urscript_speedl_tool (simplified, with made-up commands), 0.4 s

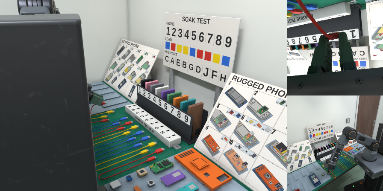R -198 420 928, 83 50 24, -27 -1 96, 15. Base. Camera 1307, 0 39 92, 100 0 0

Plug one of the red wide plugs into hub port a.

speedl(in_tool([0.017, -0.002, -0.193, 0.04, 0.00, 0.03]), a=5)
rq_move(254)
set_base([0.000, 0.000, 0.000])
